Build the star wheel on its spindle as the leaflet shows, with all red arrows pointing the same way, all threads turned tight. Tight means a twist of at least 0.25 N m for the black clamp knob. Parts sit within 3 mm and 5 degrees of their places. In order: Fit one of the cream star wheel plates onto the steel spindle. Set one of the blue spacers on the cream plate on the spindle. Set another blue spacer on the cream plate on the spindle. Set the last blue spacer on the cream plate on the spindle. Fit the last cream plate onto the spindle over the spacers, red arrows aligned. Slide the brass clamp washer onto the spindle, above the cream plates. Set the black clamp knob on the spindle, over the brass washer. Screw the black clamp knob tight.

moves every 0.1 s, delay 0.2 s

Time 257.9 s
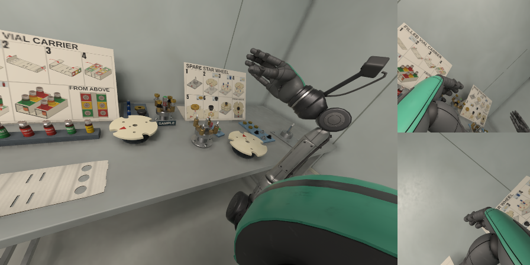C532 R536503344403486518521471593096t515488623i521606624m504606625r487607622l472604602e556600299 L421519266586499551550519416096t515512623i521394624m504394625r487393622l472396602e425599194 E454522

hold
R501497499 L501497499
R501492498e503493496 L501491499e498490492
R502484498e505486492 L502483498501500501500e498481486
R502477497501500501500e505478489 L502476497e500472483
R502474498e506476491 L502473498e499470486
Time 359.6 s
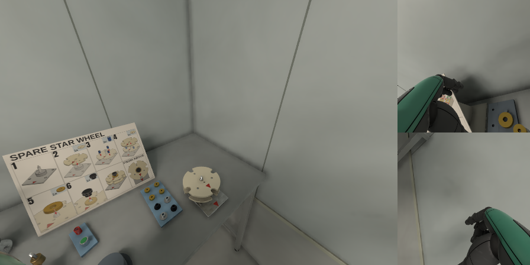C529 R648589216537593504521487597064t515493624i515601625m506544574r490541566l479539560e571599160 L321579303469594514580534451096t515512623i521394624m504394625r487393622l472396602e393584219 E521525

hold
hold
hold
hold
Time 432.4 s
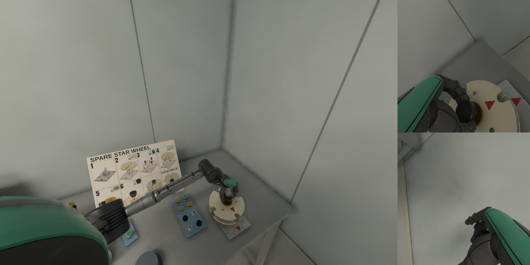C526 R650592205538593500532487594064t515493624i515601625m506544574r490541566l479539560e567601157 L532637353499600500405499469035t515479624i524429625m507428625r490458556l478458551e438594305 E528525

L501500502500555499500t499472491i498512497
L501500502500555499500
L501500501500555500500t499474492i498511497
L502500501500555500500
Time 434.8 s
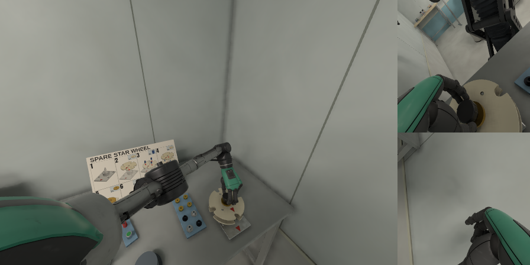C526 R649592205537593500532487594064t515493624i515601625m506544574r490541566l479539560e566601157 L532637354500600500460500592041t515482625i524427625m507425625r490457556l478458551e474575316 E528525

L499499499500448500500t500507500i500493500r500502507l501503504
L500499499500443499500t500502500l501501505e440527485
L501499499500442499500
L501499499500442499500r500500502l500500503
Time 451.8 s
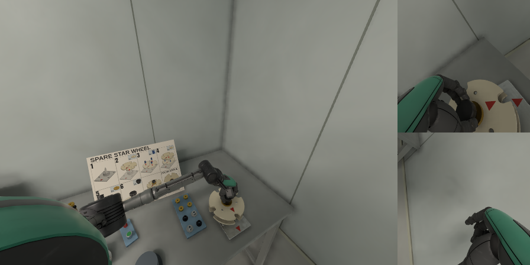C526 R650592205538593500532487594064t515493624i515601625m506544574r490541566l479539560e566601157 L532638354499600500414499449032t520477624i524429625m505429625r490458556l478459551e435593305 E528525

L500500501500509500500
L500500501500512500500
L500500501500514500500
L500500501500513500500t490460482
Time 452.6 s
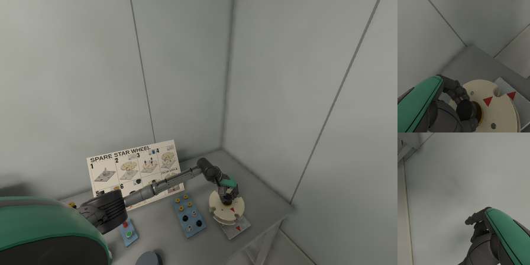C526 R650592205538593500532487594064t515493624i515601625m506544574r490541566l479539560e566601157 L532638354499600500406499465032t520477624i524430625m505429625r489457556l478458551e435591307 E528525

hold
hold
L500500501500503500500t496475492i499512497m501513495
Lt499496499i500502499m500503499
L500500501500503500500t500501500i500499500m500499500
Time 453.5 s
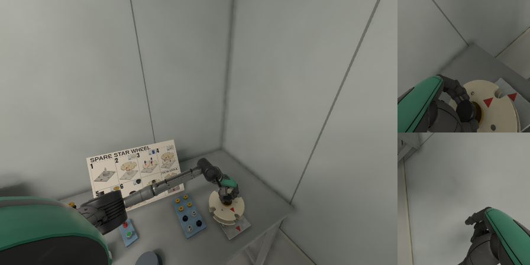C526 R649592205538593500532487594064t515493624i515601625m506544574r490541566l479539560e566601157 L532638353499600500406499465038t520480624i524428625m505426625r489457556l478458551e435591307 E528525

L500500500500501500500t496513500i500488501m501489501r500501503l500501503
Lt496510500i500491500m501492500r500500505l501503504
Lt498504500r500500505l501501505
Li499500500r500501503
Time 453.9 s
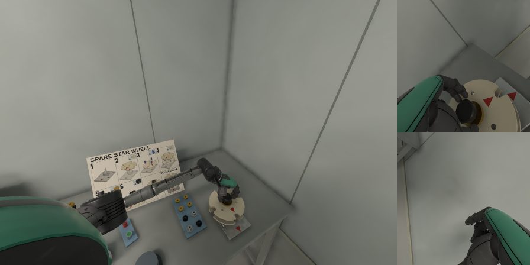C526 R650592205538593500532487594064t515493624i515601625m506544574r490541566l479539560e566601157 L532638353499600500406499466058t516490624i524417625m506417625r490458559l478460554e435591307 E528525

Lt499499500r500500502l500500503
Lr500500502
L500493500t499505500i500495500m500495500r500500502l500500502
L499480500t500508500i500491500m500492500r500500502
L496468495502497498500l501500501
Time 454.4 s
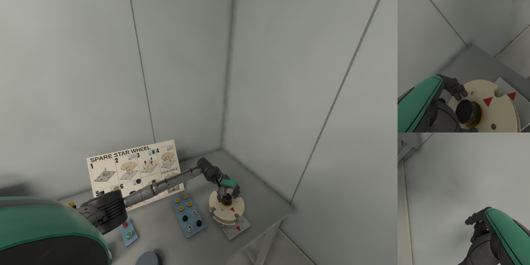C526 R650592205538593500532487594064t515493624i515601625m506544574r490541566l479539560e566601157 L532638353499600500406499466059t515490624i523417625m506416625r490459563l478461558e435591307 E528525

L490462488506493494500r500501501
L484462481509489491500r500501501
L481464478510487489500
L482468477509487489500r500500501
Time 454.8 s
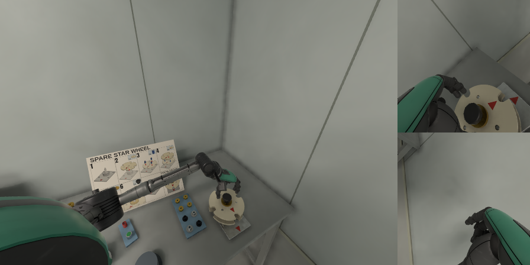C526 R649592205538593500532487594064t515493624i515601625m506544574r490541566l479539560e566601157 L529625351504600505408506460074t515498624i524408625m506409625r490459565l479461559e426589305 E528525

L483471478509488489500
L486475482508489491500
L489480486506492493500
L493487491504495496500
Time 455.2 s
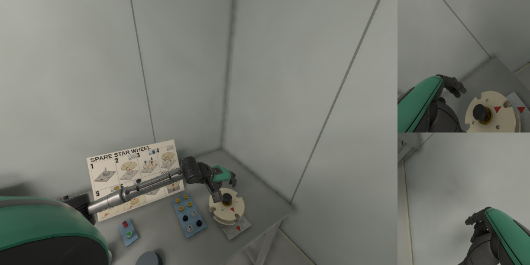C526 R650592205538593500532487594064t515493624i515601625m506544574r490541566l479539560e567601157 L523612343517596520419526447075t515498624i523408625m506409625r490459566l479461559e413588298 E528525

hold
hold
L500500501500500500500
L500500500
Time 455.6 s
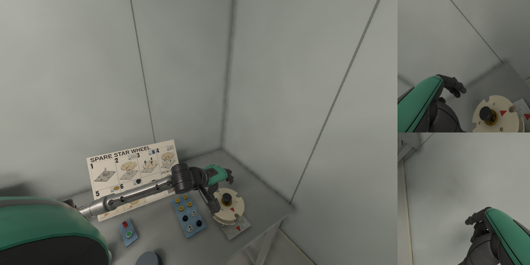C526 R650592205538593500532487594064t515493624i515601625m506544574r490541566l479539560e566601157 L521608340521594526424532444075t515498624i523408625m506409625r490459566l479461559e411587296 E528525

hold
hold
hold
hold
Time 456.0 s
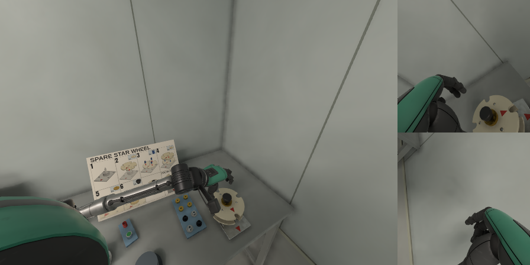C526 R650592205538593500532487594064t515493624i515601625m506544574r490541566l479539560e566601157 L521608340521594526424533444075t515498624i523408625m506409625r490459566l479461559e411587295 E528525

hold
hold
hold
hold
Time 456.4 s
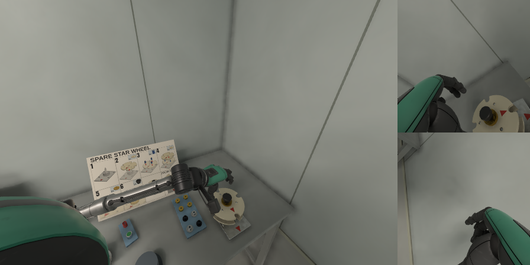C526 R650592205538593500532487594064t515493624i515601625m506544574r490541566l479539560e566601157 L521608340521594526424532444075t515498624i523408625m506409625r490459566l479461559e411587296 E528525

done
